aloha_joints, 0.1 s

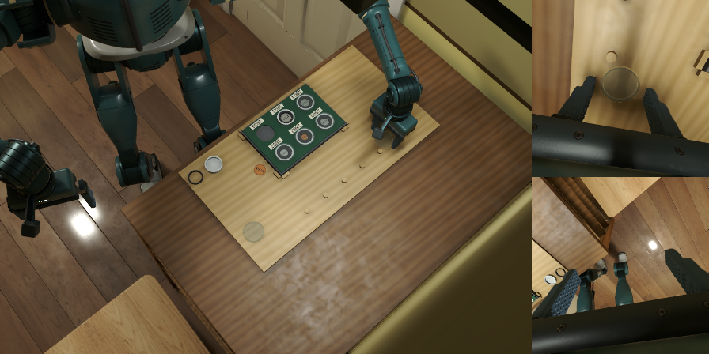R joints 105 40 -87 84 -79 104 -135, 509 -219 1095, 0 0 -100, 0 -100 0, 110. L joints 41 76 -50 79 81 -80 -65, 414 551 838, 1 1 -100, -90 -43 -1, 62. Torso joints 384. Base. Camera 981 52 2141, -38 12 -92, 27 96 1
[0.714, 1.330, -0.870, 1.371, 1.414, -1.393, -1.142, 0.57, 1.840, 0.695, -1.519, 1.460, -1.386, 1.814, -2.348, 1.00, 0.384, 0.000, 0.000, 0.000]

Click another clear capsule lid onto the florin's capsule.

[0.695, 1.318, -0.877, 1.355, 1.409, -1.363, -1.147, 0.57, 1.840, 0.695, -1.519, 1.460, -1.386, 1.814, -2.348, 1.00, 0.384, 0.000, 0.000, 0.000]
